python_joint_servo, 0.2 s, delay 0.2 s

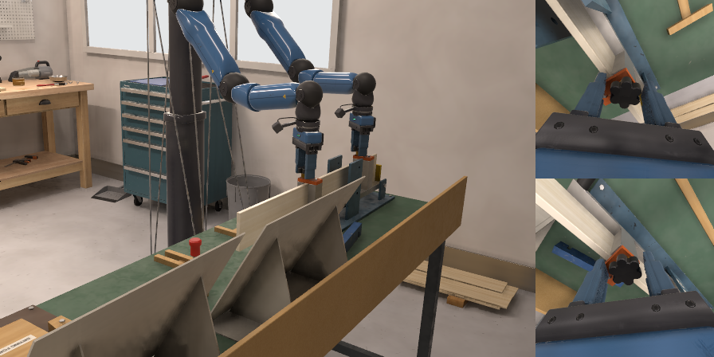R joints 13 40 60 0 -101 -68, 643 -348 198, 0 1 -100, -82 57 1, 52. L joints -20 45 50 0 -96 68, 647 11 197, 0 0 -100, -75 66 0, 52. Torso joints 842. Base. Camera 1413 -1732 634, -52 81 -28, 83 55 3
right.servo_j([0.234, 0.695, 1.055, 0.007, -1.755, -1.193])
right.gripper.move(0.052)
left.servo_j([-0.349, 0.790, 0.877, -0.003, -1.670, 1.192])
left.gripper.move(0.052)
torso.move(0.842)
base.move(0.000, 0.000, 0.000)

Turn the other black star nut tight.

right.servo_j([0.234, 0.698, 1.047, 0.007, -1.751, -1.281])
right.gripper.move(0.028)
left.servo_j([-0.349, 0.789, 0.877, -0.003, -1.670, 1.282])
left.gripper.move(0.028)
